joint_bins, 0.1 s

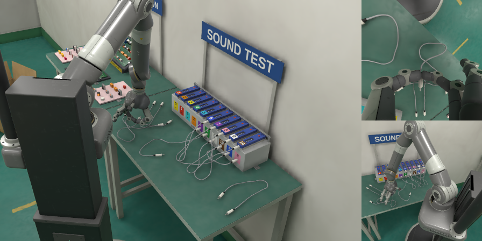R joints 38 47 21 120 -35 21 -74, 490 -112 879, 4 11 -99, 26 96 12, 0, tips 0 -13 158, 30 100 173, 0 9 160, -30 101 173. Torso joints 889. Base. Camera -973 -443 1912, 82 7 -57, 9 -100 1

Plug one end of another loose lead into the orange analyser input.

129 128 122 123 131 131 134 0 128 128 128 128 128 128 128 128 128 128 128 128 128 128 128 128
